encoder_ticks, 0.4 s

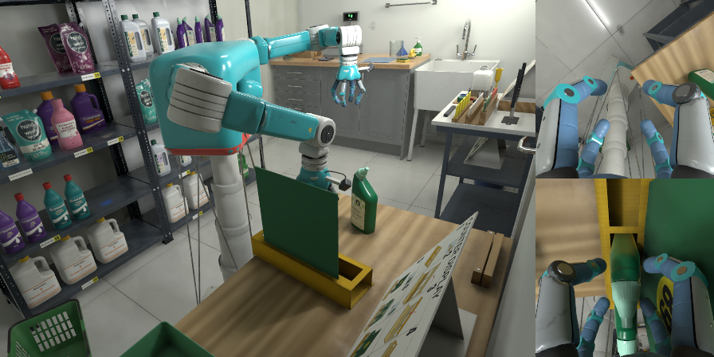R joints 71 84 -90 122 87 -67 -139, 352 -362 194, -5 0 -100, -98 -21 5, 56, tips 0 -35 123, 35 0 123, 0 34 123, -34 0 123. L joints 84 50 -68 104 -84 93 53, 437 159 335, 0 -1 -100, 95 -32 0, 55, tips 0 34 123, 34 0 123, 0 -34 123, -35 0 123. Torso joints 567. Base. Camera 424 -1109 666, -21 87 -44, 98 19 -8
2854,2998,1029,3432,3038,1288,461,56,0,-35,123,35,0,123,0,34,123,-34,0,123,3006,2620,1279,3236,1087,3108,2648,55,0,34,123,34,0,123,0,-34,123,-35,0,123,567,0,0,2048

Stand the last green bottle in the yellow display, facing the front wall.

2978,3053,1071,3458,3169,1184,550,73,0,-43,123,43,0,123,0,43,123,-43,0,123,3007,2620,1280,3235,1088,3109,2647,56,0,35,123,34,0,123,0,-35,123,-35,0,123,566,0,0,2048
